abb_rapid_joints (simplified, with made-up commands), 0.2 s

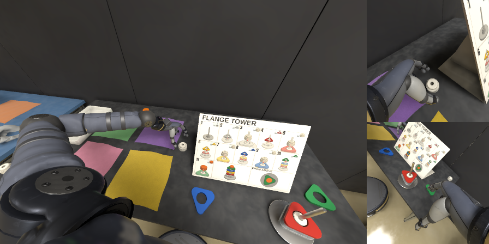R joints 50 110 -55 102 137 -68 -54, 350 -475 223, -12 12 -99, 71 70 -1, 96, tips 16 -12 123, 24 106 124, 7 106 125, -10 41 66, -22 39 59. L joints 48 78 -66 116 73 -34 42, 483 267 77, -4 -44 -90, -100 10 0, 80, tips 15 1 124, 24 -93 126, 6 -94 125, -10 -40 66, -21 -39 60. Torso joints 687. Base. Head 30 42. Camera 122 42 586, 64 37 -67, 50 -87 0
T_ROB_R: MoveAbsJ [50.0,109.9,-54.7,102.4,137.1,-68.4,-53.7], v10, fine, tool0;
T_ROB_R: g_MoveTo 96.0;
T_ROB_R: Set_thumb [15.5,-12.5,123.0];
T_ROB_R: Set_index [23.5,105.9,124.2];
T_ROB_R: Set_middle [6.6,106.4,125.4];
T_ROB_R: Set_ring [-9.7,40.6,66.1];
T_ROB_R: Set_little [-21.7,39.4,59.4];
T_ROB_L: MoveAbsJ [48.0,78.4,-66.4,116.1,72.7,-33.6,42.2], v10, fine, tool0;
T_ROB_L: g_MoveTo 79.6;
T_ROB_L: Set_thumb [15.4,1.2,124.2];
T_ROB_L: Set_index [23.5,-93.1,126.4];
T_ROB_L: Set_middle [6.0,-93.6,125.3];
T_ROB_L: Set_ring [-9.6,-40.3,65.9];
T_ROB_L: Set_little [-21.0,-38.8,59.8];
Set_torso [687.2];
Set_base [0.0,0.0,0.0];
Set_head [30.0,42.0];

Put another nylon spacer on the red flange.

T_ROB_R: Set_thumb [15.8,-12.7,123.2];
T_ROB_R: Set_index [23.5,106.1,124.5];
T_ROB_R: Set_middle [6.7,106.9,124.7];
T_ROB_R: Set_ring [-9.8,40.4,65.9];
T_ROB_R: Set_little [-21.5,39.4,59.4];
T_ROB_L: MoveAbsJ [46.5,76.9,-67.1,114.6,70.3,-32.1,42.9], v100, fine, tool0;
T_ROB_L: g_MoveTo 72.0;
T_ROB_L: Set_thumb [15.4,-4.8,124.2];
T_ROB_L: Set_index [23.7,-91.9,124.9];
T_ROB_L: Set_middle [6.0,-88.6,125.3];
T_ROB_L: Set_ring [-9.7,-40.6,65.1];
T_ROB_L: Set_little [-20.7,-38.8,59.9];
